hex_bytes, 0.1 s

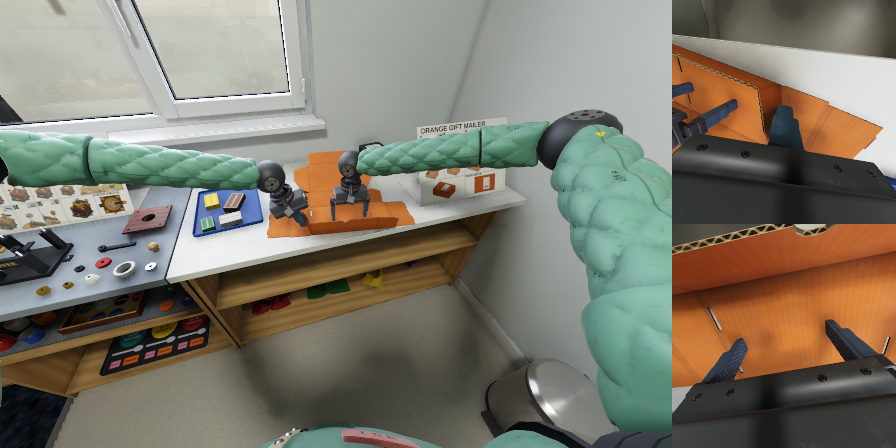R 51 551 645, 0 100 1, -98 0 -19, 110. L -114 517 566, 33 93 14, -93 35 -13, 0. Base. Camera 1346, 0 68 73, 100 0 0

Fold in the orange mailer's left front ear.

8017FB8008008008000078047738378498387F3FFF800800800
